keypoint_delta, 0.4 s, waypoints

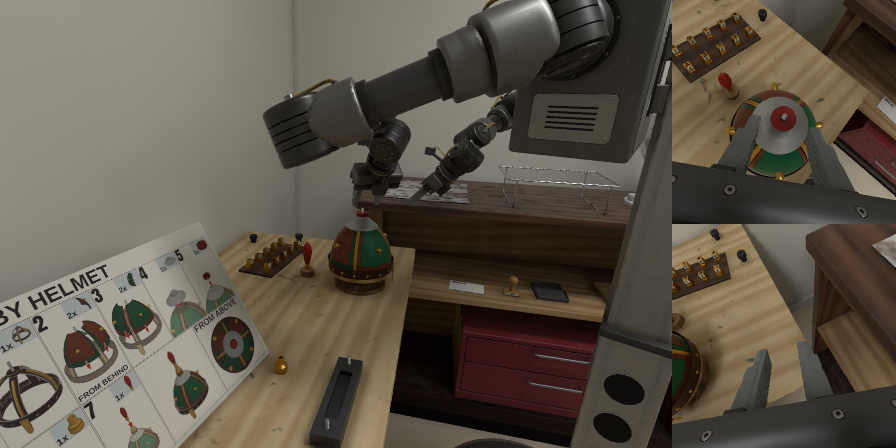R 248 337 1216, -61 72 34, 49 0 87, 29. L 80 275 980, -17 78 60, 96 0 27, 48. Base. Camera 524, 0 33 94, 100 -1 0

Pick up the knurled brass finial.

L502492495500501500500501500 B500500500
